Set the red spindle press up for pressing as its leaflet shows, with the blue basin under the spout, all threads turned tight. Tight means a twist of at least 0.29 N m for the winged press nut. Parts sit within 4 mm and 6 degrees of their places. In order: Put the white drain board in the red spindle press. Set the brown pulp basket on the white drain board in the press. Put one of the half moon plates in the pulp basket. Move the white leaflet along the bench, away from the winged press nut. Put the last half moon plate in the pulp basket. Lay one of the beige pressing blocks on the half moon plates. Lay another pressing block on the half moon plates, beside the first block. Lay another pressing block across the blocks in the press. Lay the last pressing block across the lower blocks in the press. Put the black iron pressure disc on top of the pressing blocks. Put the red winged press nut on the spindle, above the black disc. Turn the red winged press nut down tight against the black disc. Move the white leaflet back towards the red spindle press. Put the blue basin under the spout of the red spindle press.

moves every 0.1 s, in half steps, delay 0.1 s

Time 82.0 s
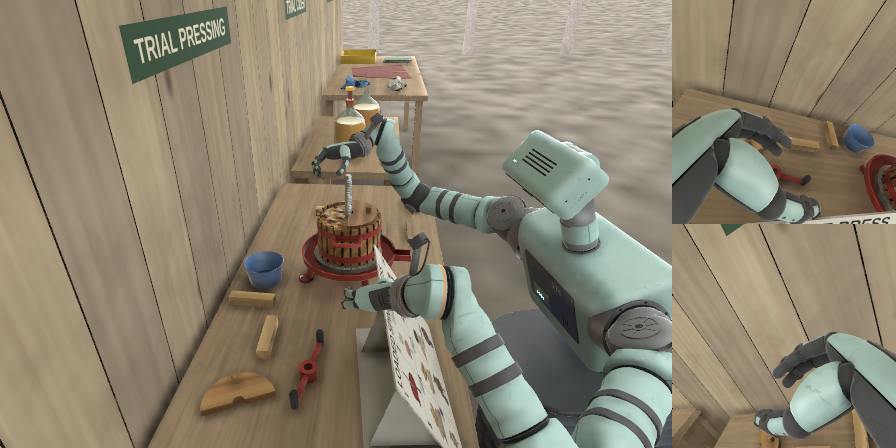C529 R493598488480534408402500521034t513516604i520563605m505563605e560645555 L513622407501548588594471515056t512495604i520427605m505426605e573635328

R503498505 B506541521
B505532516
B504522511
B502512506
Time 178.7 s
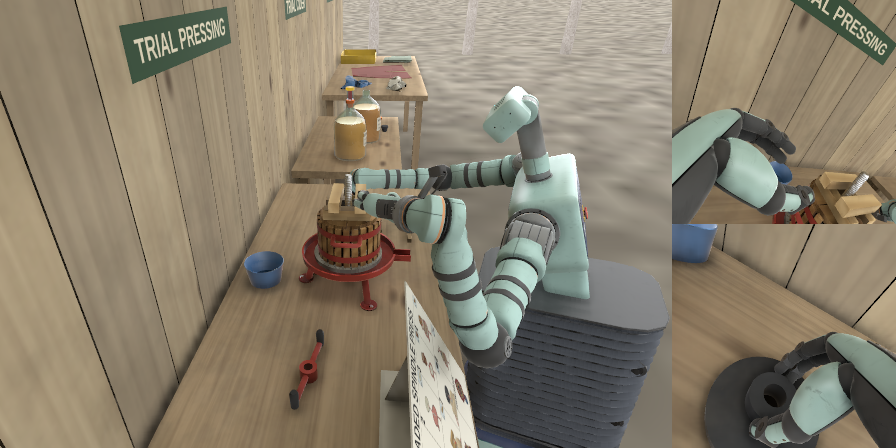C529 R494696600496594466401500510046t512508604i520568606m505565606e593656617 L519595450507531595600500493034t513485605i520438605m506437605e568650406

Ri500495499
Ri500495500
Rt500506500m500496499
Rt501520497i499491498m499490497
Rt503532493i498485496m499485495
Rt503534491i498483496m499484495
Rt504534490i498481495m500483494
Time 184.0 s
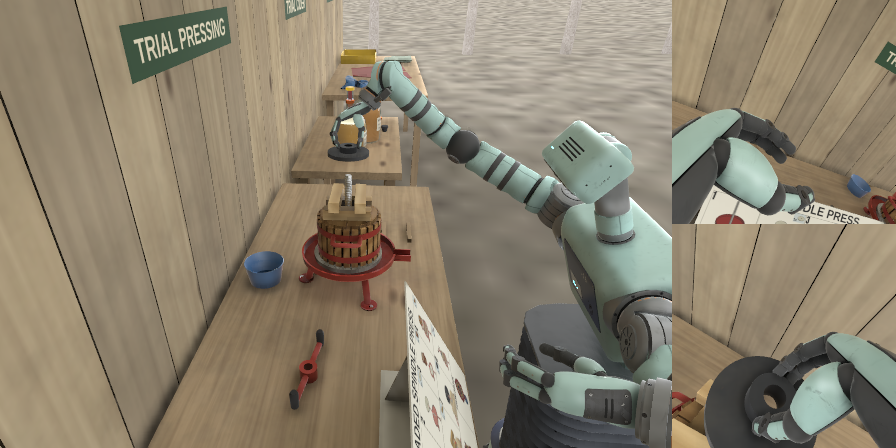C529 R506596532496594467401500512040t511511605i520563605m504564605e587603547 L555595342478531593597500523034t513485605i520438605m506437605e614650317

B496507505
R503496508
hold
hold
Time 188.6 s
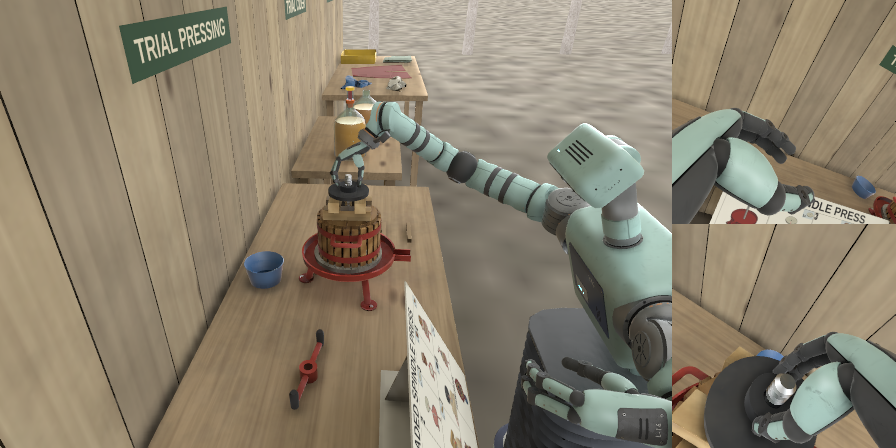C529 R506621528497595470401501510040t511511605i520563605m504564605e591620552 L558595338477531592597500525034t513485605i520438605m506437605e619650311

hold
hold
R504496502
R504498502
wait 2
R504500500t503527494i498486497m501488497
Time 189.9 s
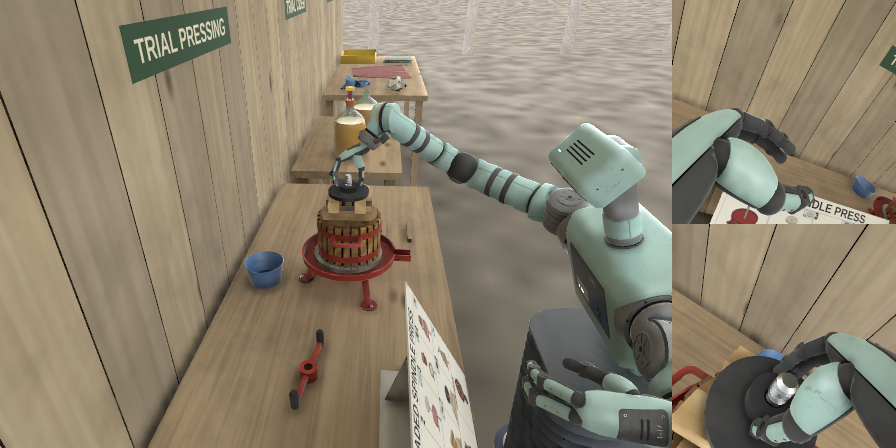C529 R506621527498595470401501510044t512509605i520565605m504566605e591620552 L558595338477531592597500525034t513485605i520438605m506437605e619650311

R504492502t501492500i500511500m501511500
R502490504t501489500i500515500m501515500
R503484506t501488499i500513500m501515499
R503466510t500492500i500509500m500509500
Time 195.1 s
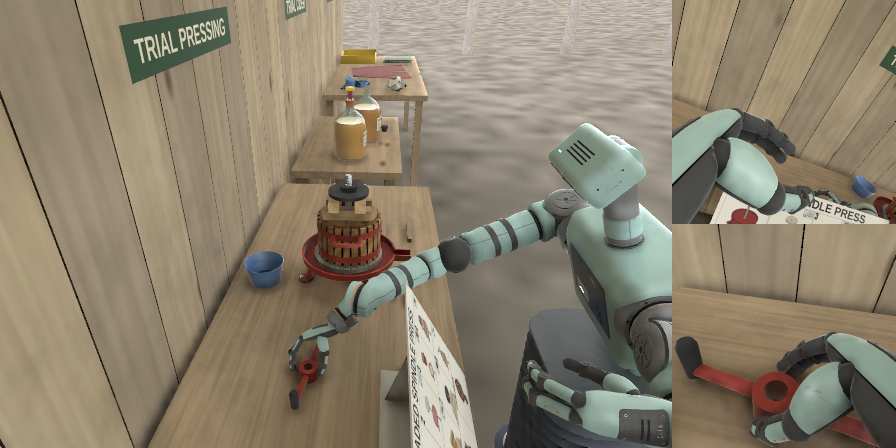C529 R480697435483576438404500526050t513509604i520573606m506571606e575657493 L558595338477531592597500525034t513485605i520438605m506437605e619650311

Rt500504500m500494500
Rt500499500i500496500m500494500
Ri500496500m500494500
Ri500496500m500494500
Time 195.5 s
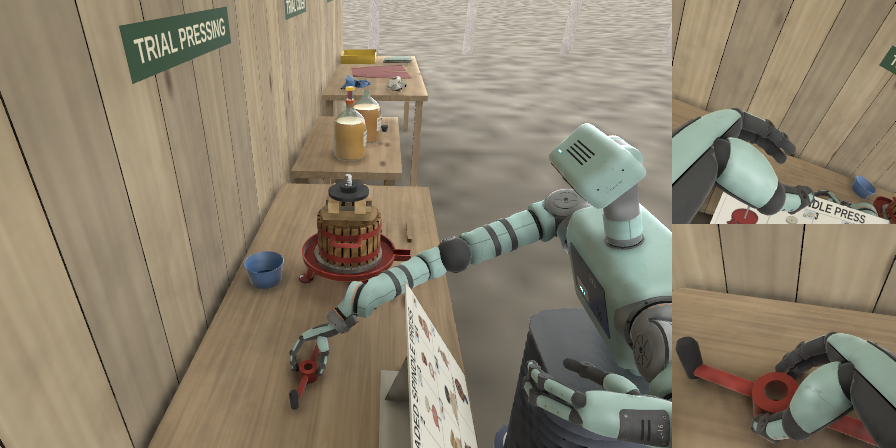C529 R480697434483576438404499526043t513512605i520569606m505565606e575657493 L558595338477531592597500525034t513485605i520438605m506437605e619650311

Ri500495500m500499500
Ri500495500m500500499
R506496501i500494500
Ri500494500
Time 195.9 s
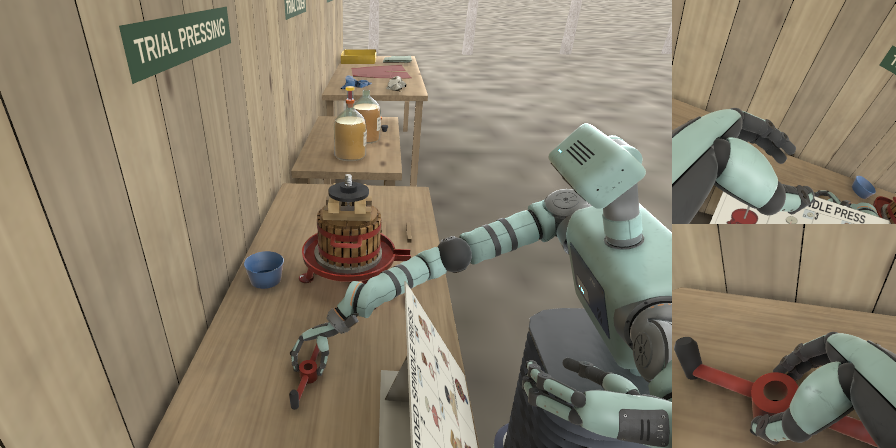C529 R480697435483576438404499526040t513510605i520563606m506563606e575657493 L558595338477531592597500525034t513485605i520438605m506437605e619650311

Ri500494500
R506496501t500508499i500496499m500496499
Rt501521496i499490497m499490497
Rt503532491i498485495m499485495
Rt503533490i498483495m499485495
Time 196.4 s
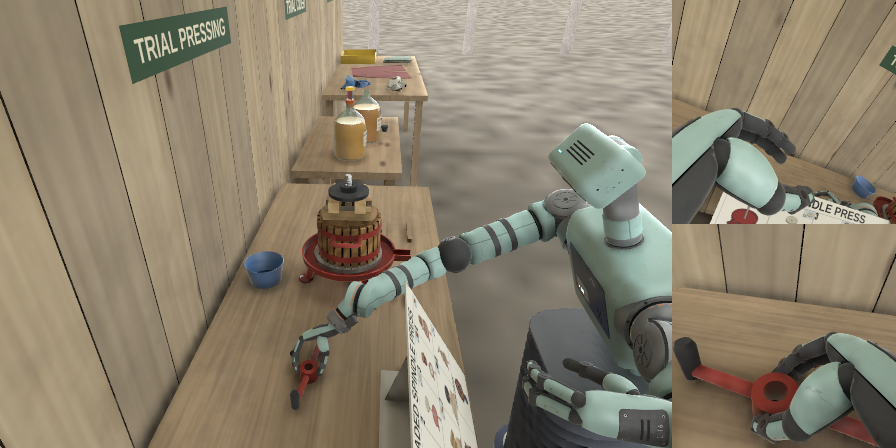C529 R480697434483576438404500526036t513512604i520560606m505561605e575657493 L558595338477531592597500525034t513485605i520438605m506437605e619650311

Rt503534490i498482495m500484495
hold
R506490503t503534489
R506484501m499484494
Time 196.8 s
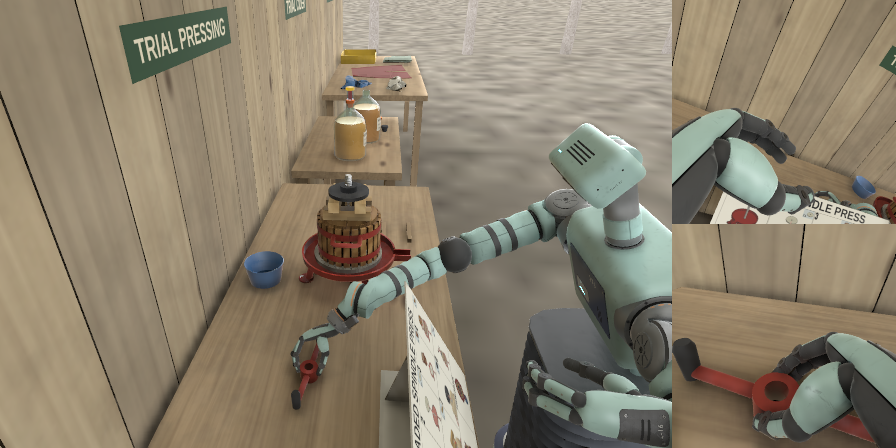C529 R480697434483576438404499526033t513513604i521559605m505560605e575657493 L558595338477531592597500525034t513485605i520438605m506437605e619650311

R506468503
R507444507e492480521
R510426521500502500500e490474537
R514410539500504500500
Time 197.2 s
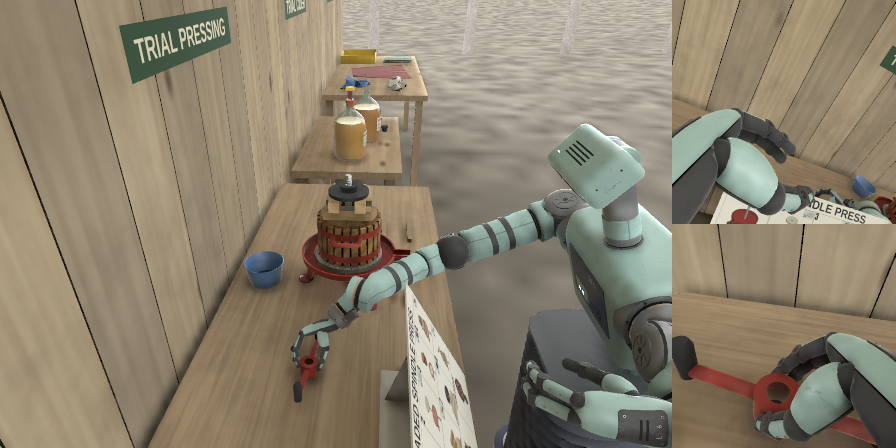C529 R480691435482576438404499527033t511514604i521558606m505561605e574655497 L558595338477531592597500525034t513485605i520438605m506437605e619650311

R518406552500506500500
R519408562500508500500
R519408566500508500500
R519406568498506500500
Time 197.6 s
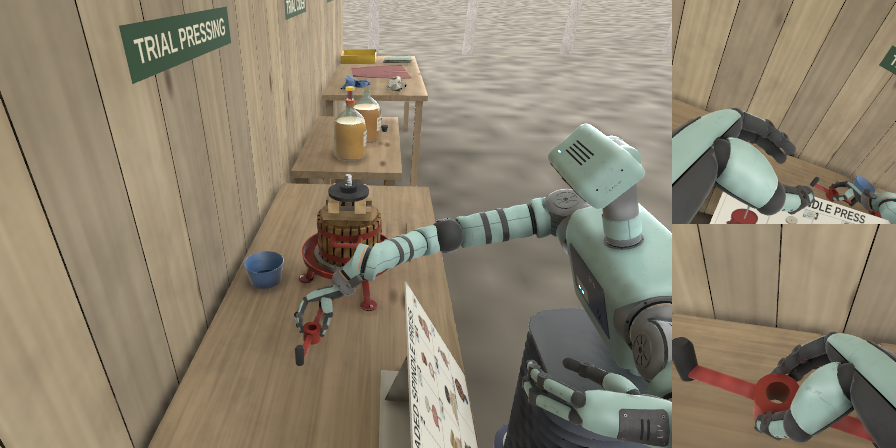C529 R482673445479577439405499531033t511514604i521558606m505561605e573651511 L558595338477531592597500525034t513485605i520438605m506437605e619650311

R519406568498508500500t507534489
R519408568500508500500
R519408568500508500500e507456544
R519408568500508498500e508452539
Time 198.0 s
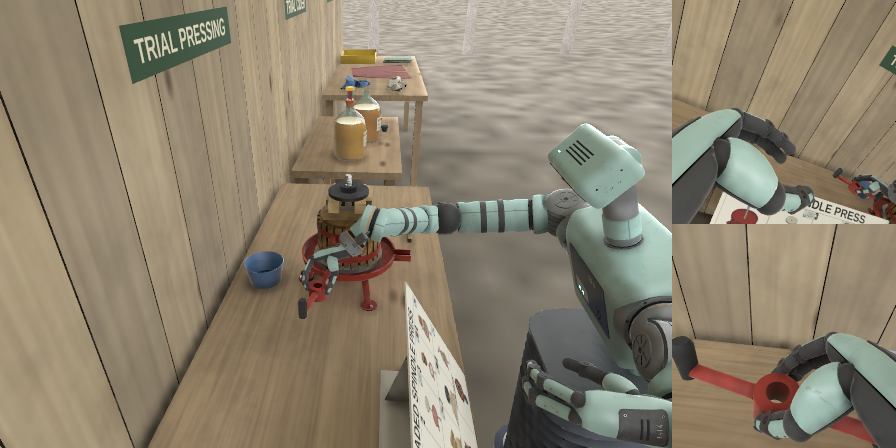C529 R486654460475576440407499537033t512514604i521559606m505561605e574644523 L558595338477531592597500525034t513485605i520438605m506437605e619650311

R519406568500508498500e510454535
R517406569500508500500e509454531
R517408571500508500500e511454529
R519406568500508500500
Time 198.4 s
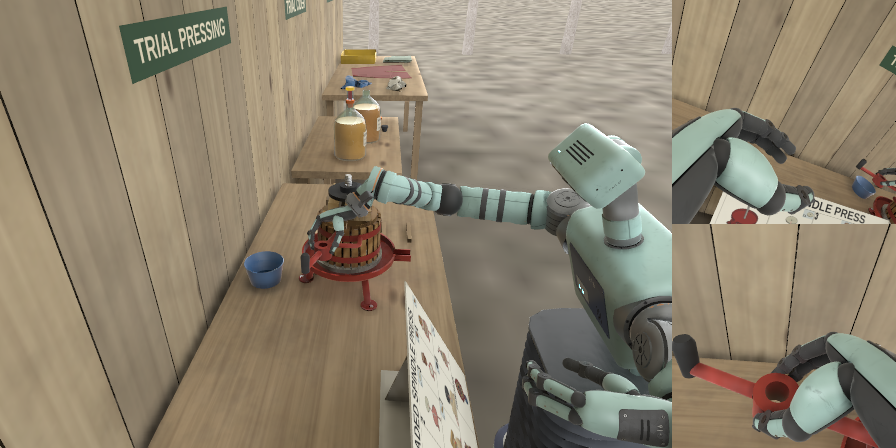C529 R489635474472576442410499543033t513514604i521559606m505560605e576634532 L558595338477531592597500525034t513485605i520438605m506437605e619650311

R519408568500508500500
R519408568500508500500
R519412568500508500500
R521416570500508500500
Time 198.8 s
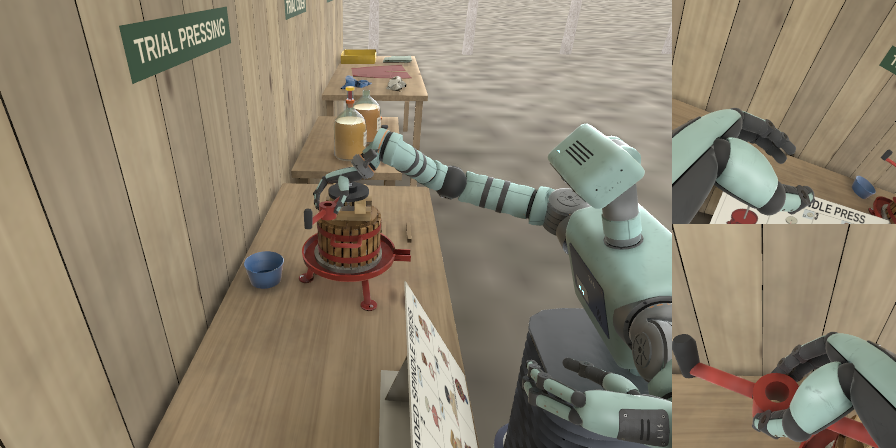C529 R492616489469576444412500548033t513514604i521559606m505560605e580624538 L558595338477531592597500525034t513485605i520438605m506437605e619650311

R526432576500508500500
R531452583500508500500
R538470593500510500500
R543486598500510500500
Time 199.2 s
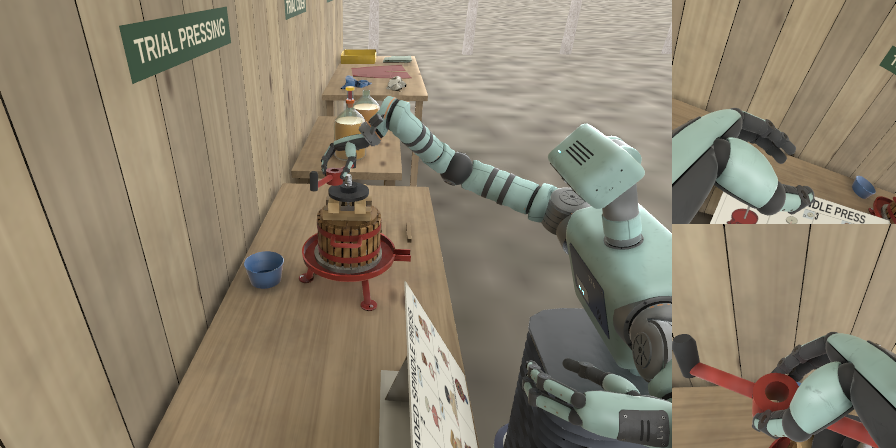C529 R497602506466576445415500553033t513514604i521559606m505560605e584617544 L558595338477531592597500525034t513485605i520438605m506437605e619650311

R539498588500508500500
R532508571
R523512548500502500500
R512512523500502500500
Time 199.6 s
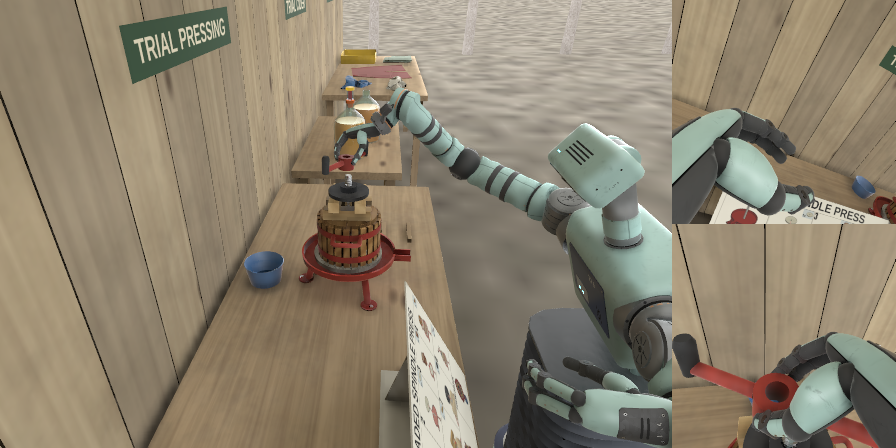C529 R505602525462576448419500558033t513514604i521559606m505560605e593618555 L558595338477531592597500525034t513485605i520438605m506437605e619650311

R507506507t503534489i497482494
R504500502
hold
hold
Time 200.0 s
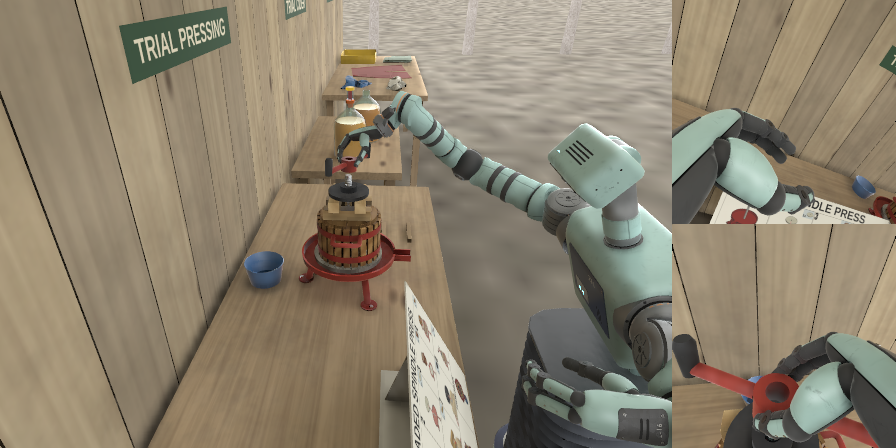C529 R506605528462576448419500559033t512514604i520559606m504560605e596620557 L558595338477531592597500525034t513485605i520438605m506437605e619650311

hold
hold
R502496500
hold
hold
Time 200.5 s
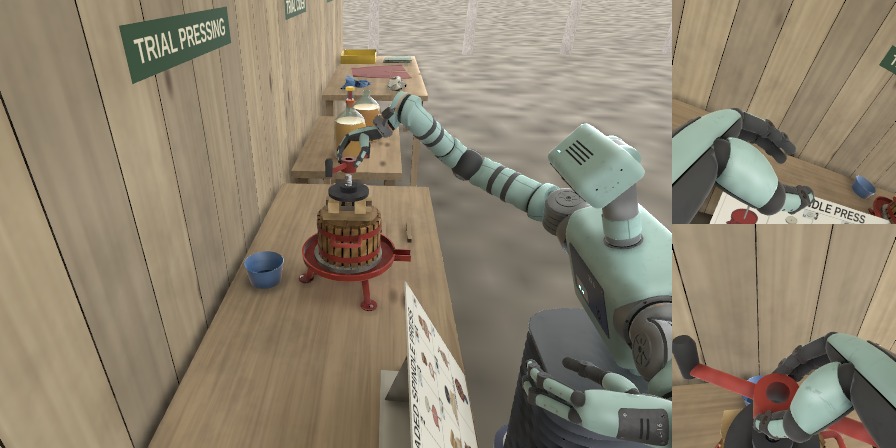C529 R506605528462576448419500559033t512514604i520559606m504560605e596620557 L558595338477531592597500525034t513485605i520438605m506437605e619650311

hold
R504494502502504498500
R502494502506506495500
R502494500507506493500
R502494500506504495500
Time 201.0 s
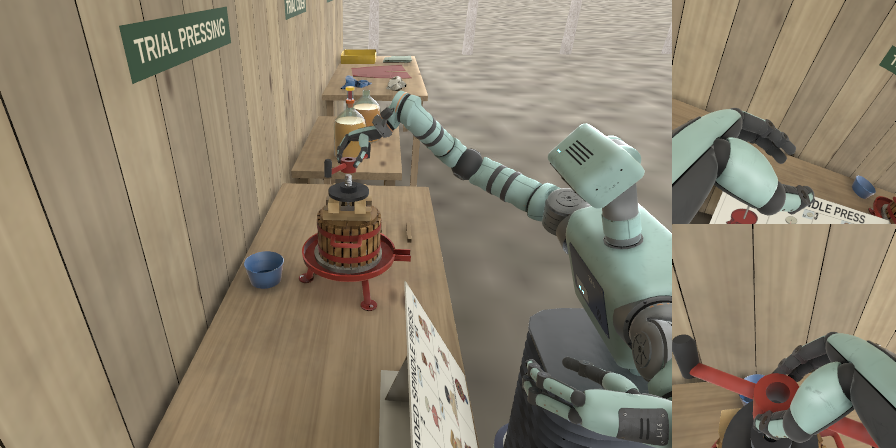C529 R505606528462578450420500561033t512514604i520559606m504560605e595619556 L558595338477531592597500525034t513485605i520438605m506437605e619650311

R502494500504502498500
R504494502
hold
hold
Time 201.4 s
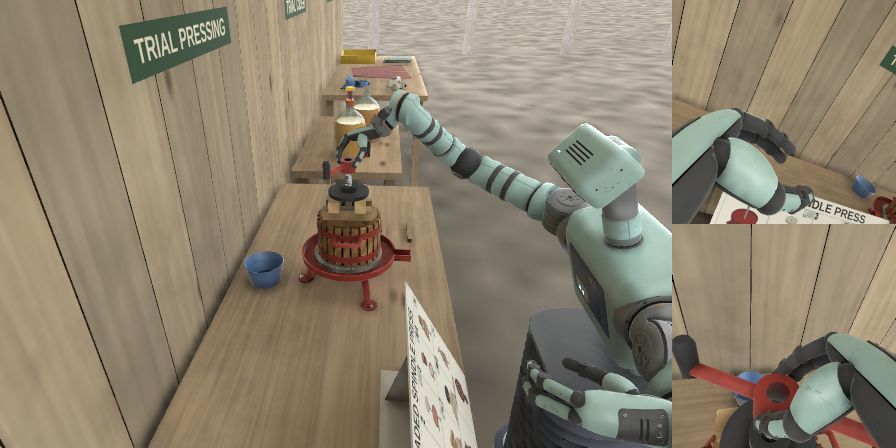C529 R505606528463581454422500562033t512514604i520559606m504560605e594618555 L558595338477531592597500525034t513485605i520438605m506437605e619650311

R504500502
R504506500498502500500
R504508500
R504508502
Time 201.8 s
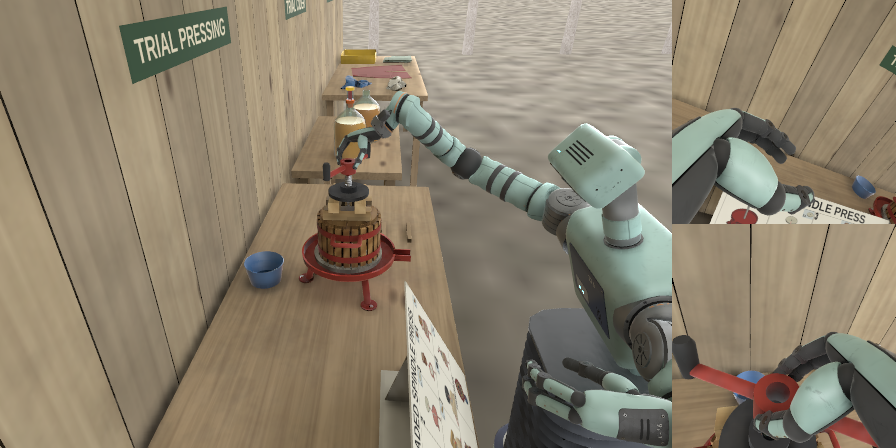C529 R505607528463580453422501563033t512514604i520559606m504560605e594619556 L558595338477531592597500525034t513485605i520438605m506437605e619650311

R504506502
R504504502
hold
hold
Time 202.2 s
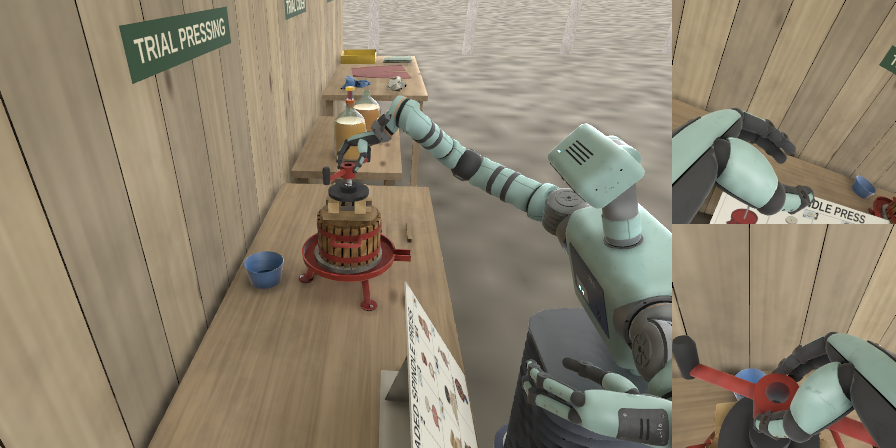C529 R505610528463580453422501563033t512514604i520559606m504560605e595620556 L558595338477531592597500525034t513485605i520438605m506437605e619650311

hold
R504496500
R504498500
R506500501500502500500
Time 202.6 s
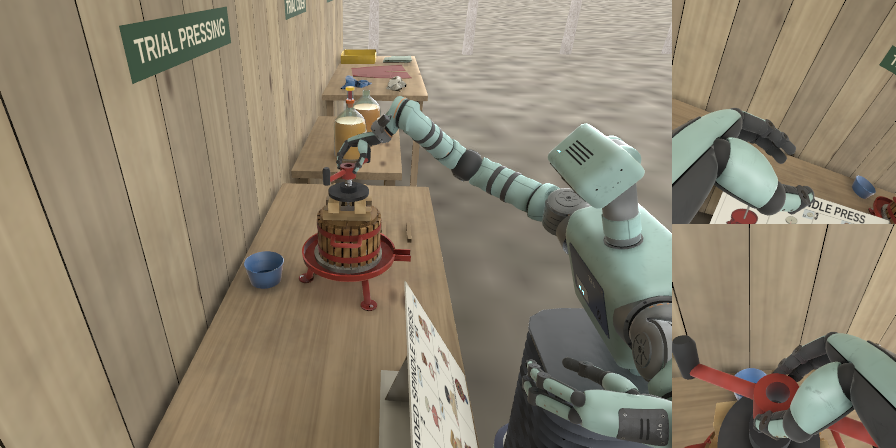C529 R505610528463580453422501563033t512514604i520559606m504560605e595620557 L558595338477531592597500525034t513485605i520438605m506437605e619650311

R506500501500508498500
R506498499500520500500
R506498499500530500500
R506498499500534500500
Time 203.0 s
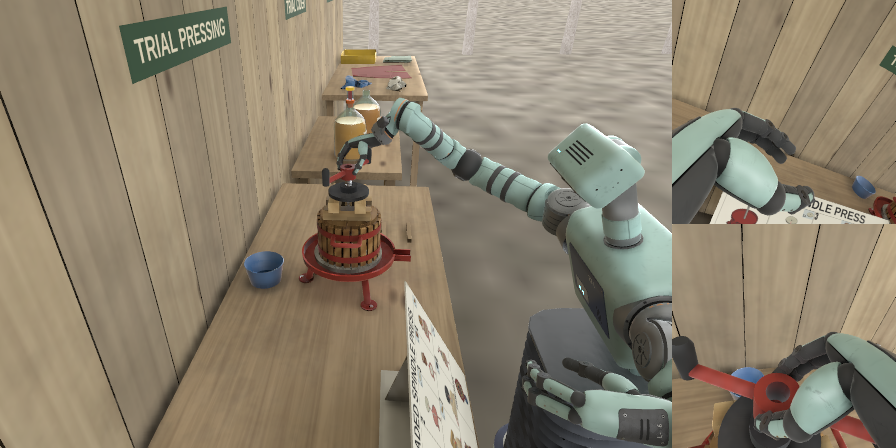C529 R505611528460580456427501568033t511514604i520559606m505561605e595620557 L558595338477531592597500525034t513485605i520438605m506437605e619650311

R506496499500534500500
R508496499500534498500
R508498497500534498500
R506498497500532500500
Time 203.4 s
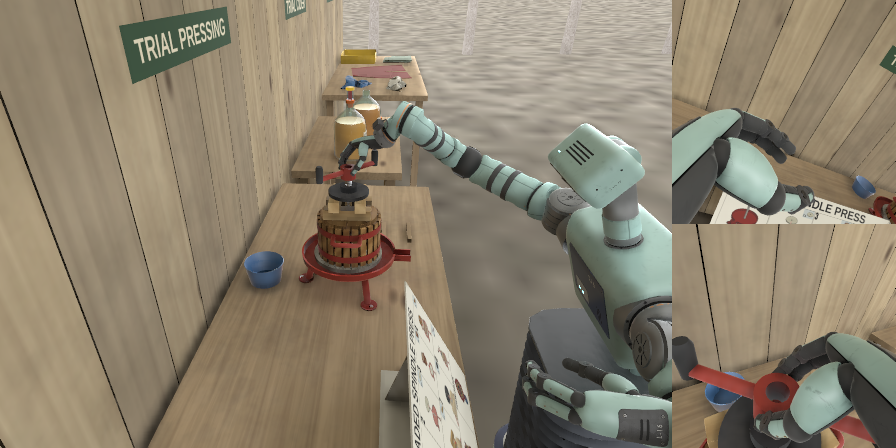C529 R505611528450580467447501585033t512514604i520559606m505561605e594617555 L558595338477531592597500525034t513485605i520438605m506437605e619650311

R506496497500526500500
R506496499500516500500
Rt505533489m500483493
hold
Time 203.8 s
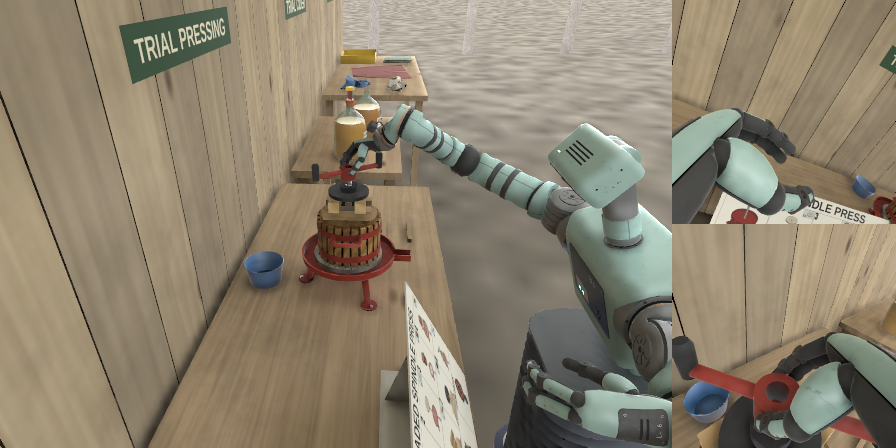C529 R505611528445580477464501593033t512514604i520559606m505561605e592614552 L558595338477531592597500525034t513485605i520438605m506437605e619650311

hold
Rt512491500i501512500m500512500
Rt512481499i500514500
Rt512482499i500515500m499512500
R502500500t511484498i499511500m499509500
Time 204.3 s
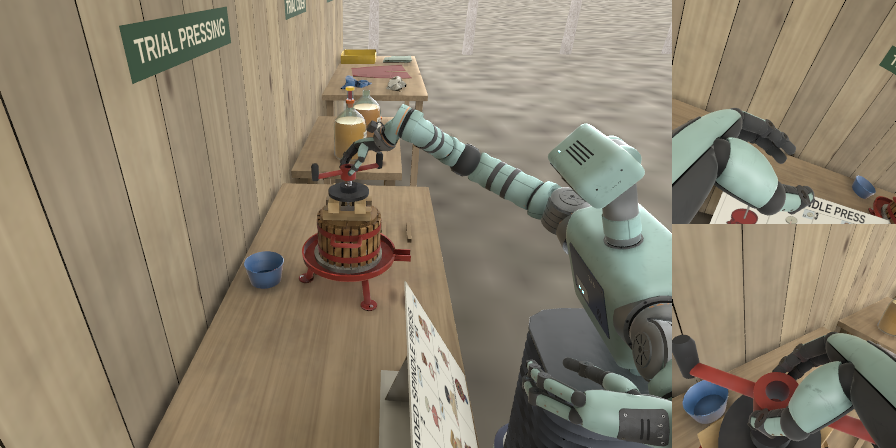C529 R506611528445580478464501593045t519509605i520566606m505567605e592614552 L558595338477531592597500525034t513485605i520438605m506437605e619650311

Rt510496498i499502500m499502500
Rt510501499i498498500m499498500
Rt511504498i499496499
Rt510504498i499497500
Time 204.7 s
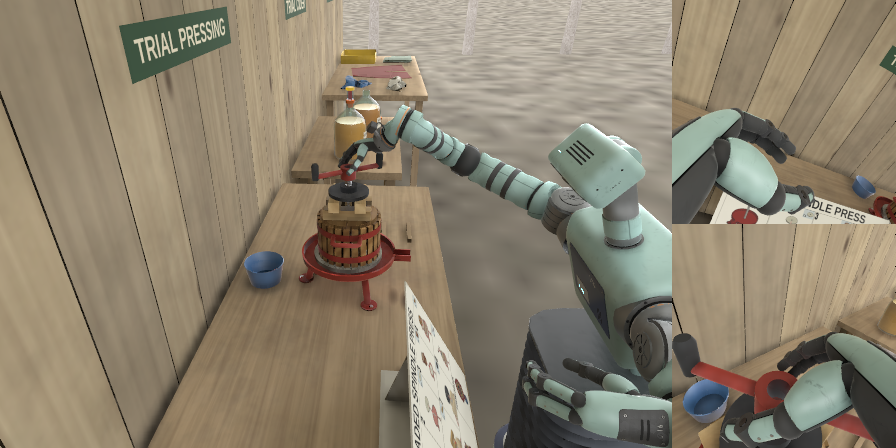C529 R506611527445580478464501593065t532496603i519574606m504574605e592614552 L558595338477531592597500525034t513485605i520438605m506437605e619650311

Rt510504498
Rt510502497
Rt509502497
Rt509501497
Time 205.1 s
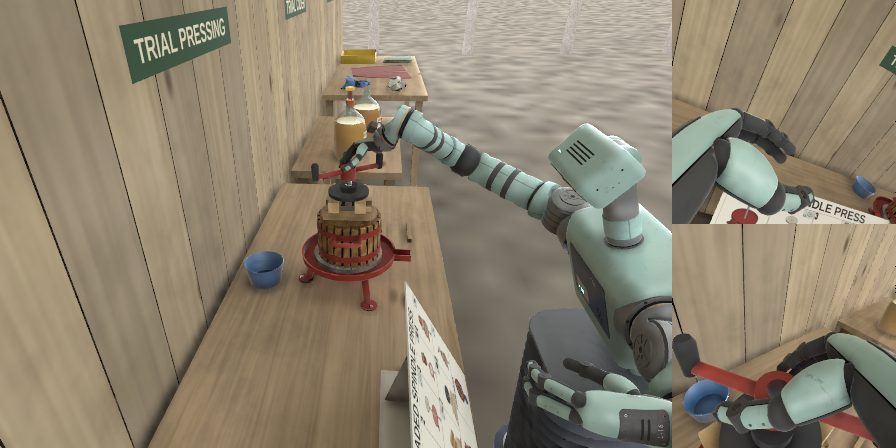C529 R506611527445580478464501593058t544500600i518571606m504572605e592614552 L558595338477531592597500525034t513485605i520438605m506437605e619650311

Rt509501496
Rt509501496
R505496506502496498500t509502495
R505496514508492495500t509502495
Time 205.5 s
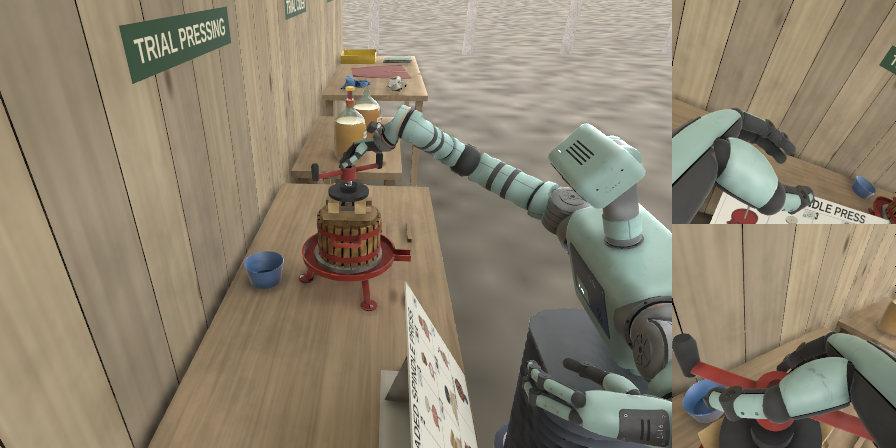C529 R506611527445580478464501593057t555502596i518571606m504572605e592614552 L558595338477531592597500525034t513485605i520438605m506437605e619650311

R508494519511486493500t509502495
R510492523515480490500t509502495
R514494521517478490500t508502495
R516498516519478490500t508502494
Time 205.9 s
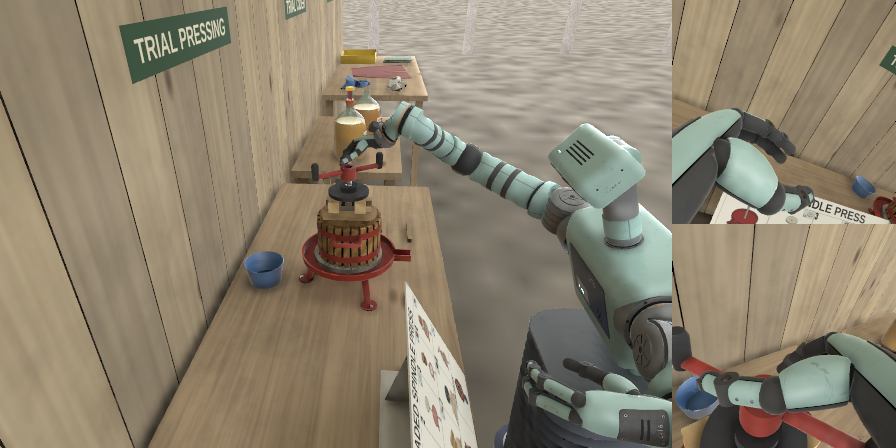C529 R507610531452585479454496589055t566504590i518571606m504572605e593614553 L558595338477531592597500525034t513485605i520438605m506437605e619650311

R517502512519476488500t508502493
R519506510517476488500t508503493
R519506508517478490500t507503493
R521506504517478490500t507503493
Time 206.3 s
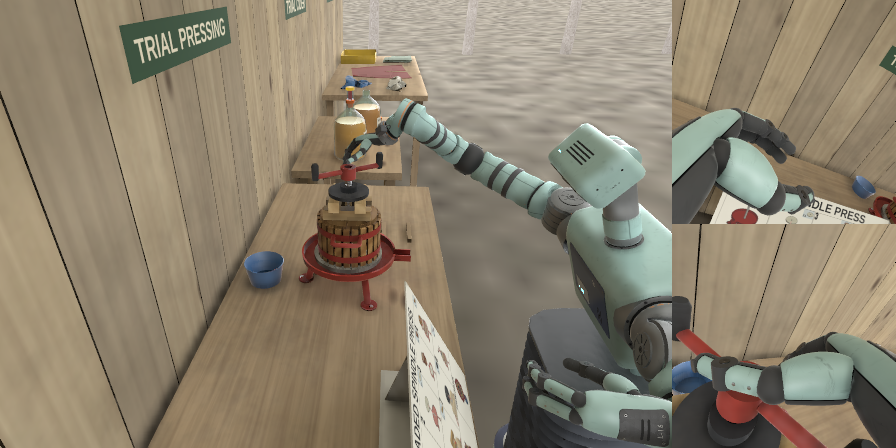C529 R510612534463591484439489578052t576507582i518571606m504572605e596615556 L558595338477531592597500525034t513485605i520438605m506437605e619650311

R518506502517480488500t507503493
R516504502513484491500t507503493
R522502498508488495500t506503492
R535500490504494498500t506504492
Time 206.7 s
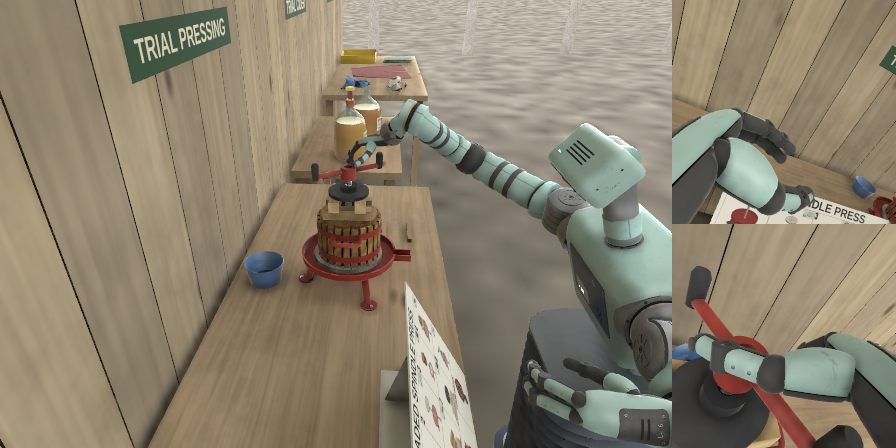C529 R514613535472595490427485566048t584510574i518571606m504572605e597616558 L558595338477531592597500525034t513485605i520438605m506437605e619650311

R540496482t506504491
R537496472t506505489
R532498458t506506488
R525498447t505506489
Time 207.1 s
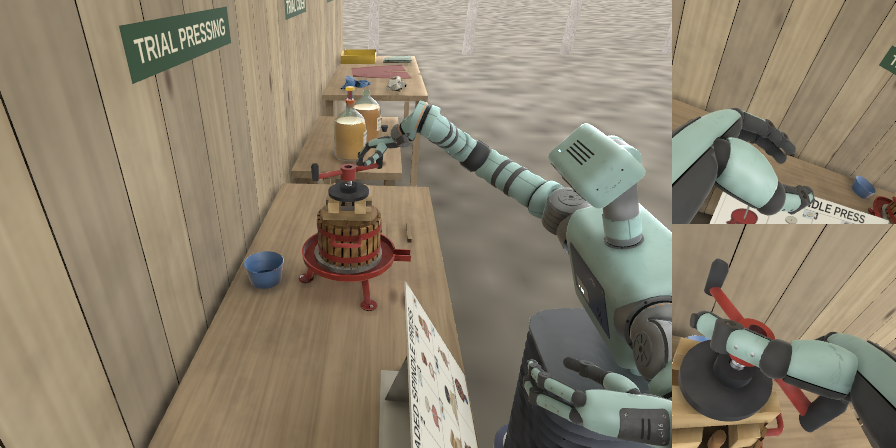C529 R522614530473596492425484564044t592515563i518571606m504572605e601614560 L558595338477531592597500525034t513485605i520438605m506437605e619650311

R511496434t504505490i500495499
R492496424t503504491i500494499
R464498425t502504492i500494499
R431500437t502503494
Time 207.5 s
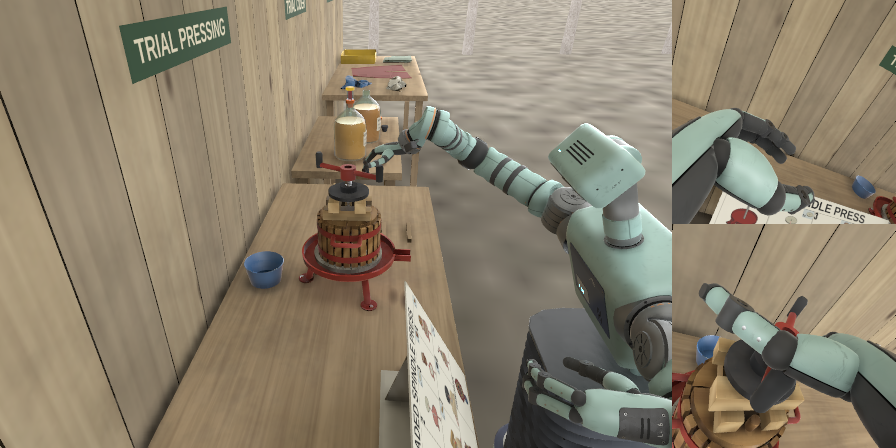C529 R523614517473596492425484564037t597521550i517570605m504572605e597611555 L558595338477531592597500525034t513485605i520438605m506437605e619650311

R410498467i501500500
R403500510t501502498i501504501
R415502553t500502498i500504501
R441502589t500501498
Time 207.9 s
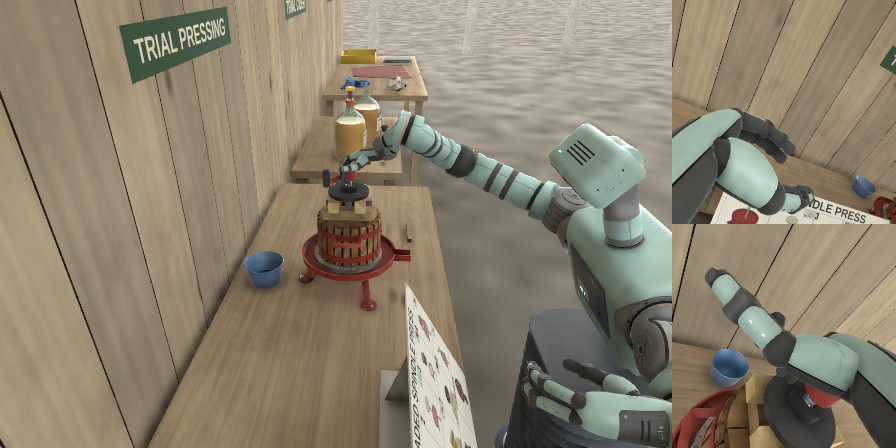C529 R505614509474596491425486564032t600524544i518568605m503570605e584612541 L558595338477531592597500525034t513485605i520438605m506437605e619650311

R481500607t500501497
R524498610
R562498588t500501498m500502501
R590498557t501501498m499502501
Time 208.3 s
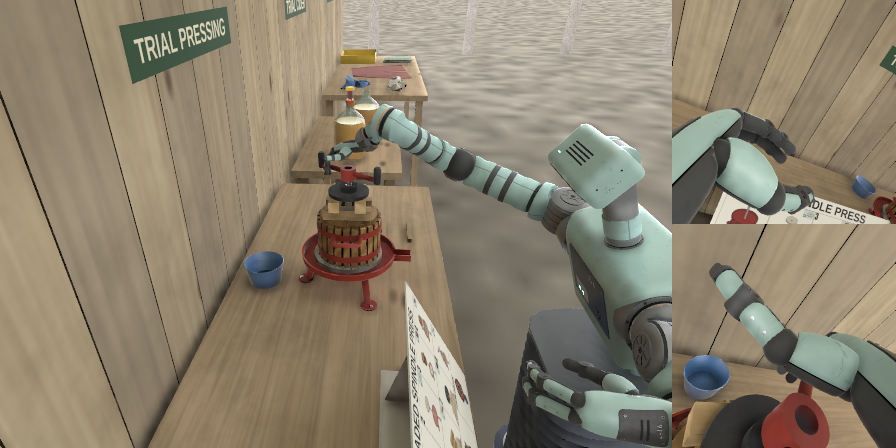C529 R499615529474596491425485564032t600526541i518570605m504571605e587615546 L558595338477531592597500525034t513485605i520438605m506437605e619650311

R604498515t501501498
R602498473t501501498m499499500
R580498435t500501498m499497499
R548498406t500501498m500498499
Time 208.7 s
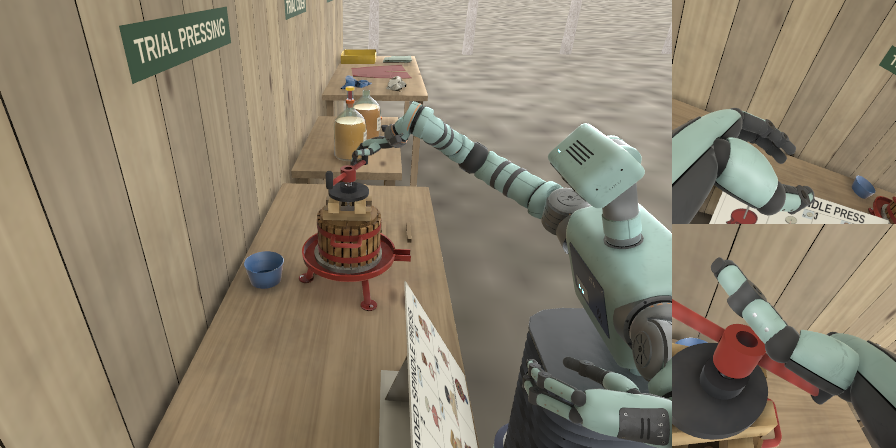C529 R519615534472596492425484564033t601527539i518572605m503573606e601615561 L558595338477531592597500525034t513485605i520438605m506437605e619650311

R507498397t500501498i500498500
R466498403t500501498i500496499m501500500
R430498429t500501498
R408498463t500501498i501497499
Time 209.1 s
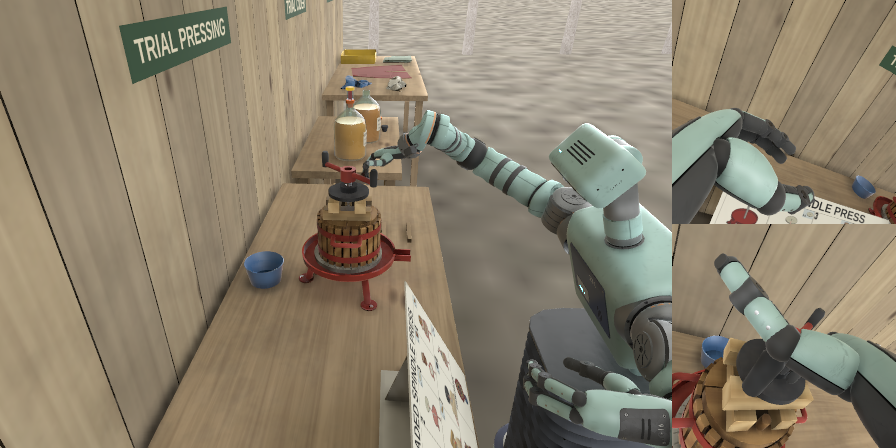C529 R522615513473596492425484564030t601528537i517570605m503571605e594611553 L558595338477531592597500525034t513485605i520438605m506437605e619650311

R402500506i501502501
R411502548
R438502581i500503501m500502500
R475500605
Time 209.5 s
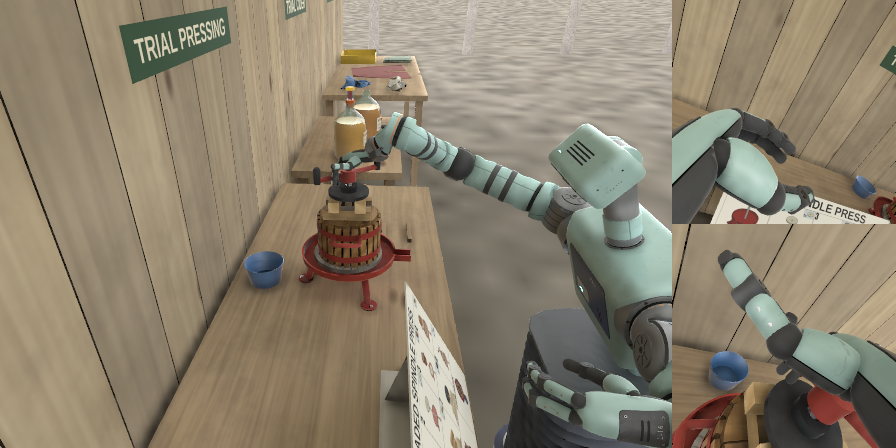C529 R501616512474596491425486564028t601529535i518570605m503570605e583613540 L558595338477531592597500525034t513485605i520438605m506437605e619650311

R518498609m500503500
R556498595
R585498561
R603498521m499501500
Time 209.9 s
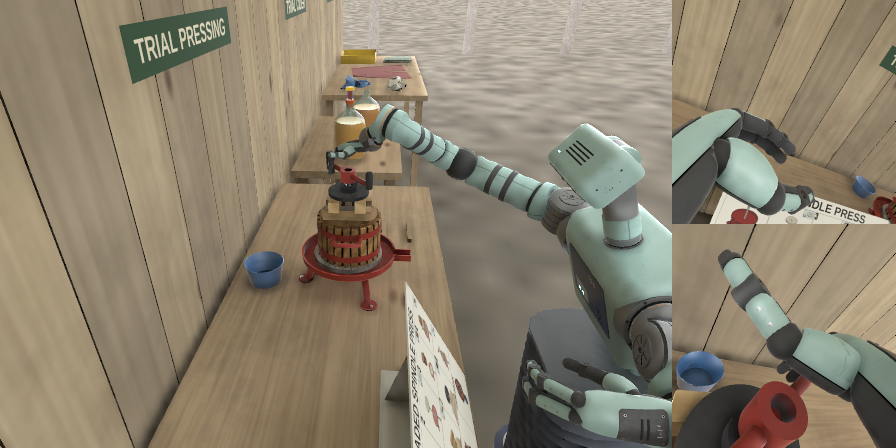C529 R503616533473596491425485564030t601529535i518571606m504572605e590616551 L558595338477531592597500525034t513485605i520438605m506437605e619650311

R602498479m499499500
R586498441m499496500
R553498412i499498499m500497500
R513498396i499496499
